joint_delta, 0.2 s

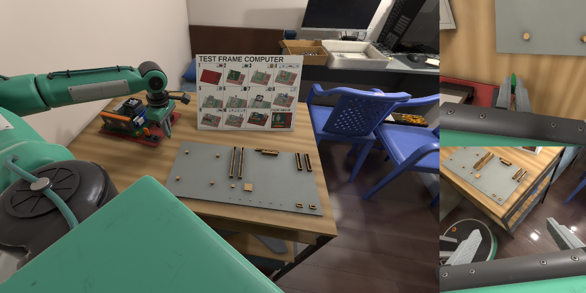R joints 134 72 -124 119 -49 54 137, 502 -244 287, 18 66 -73, 97 -22 4, 110. L joints 86 98 -92 119 88 -84 -45, 388 532 94, 0 -1 -100, -92 -40 0, 7. Torso joints 599. Base. Head 40 47. Camera 114 52 569, 52 44 -73, 64 -77 0

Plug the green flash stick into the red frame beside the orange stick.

L485532507444505509402493 B500500500
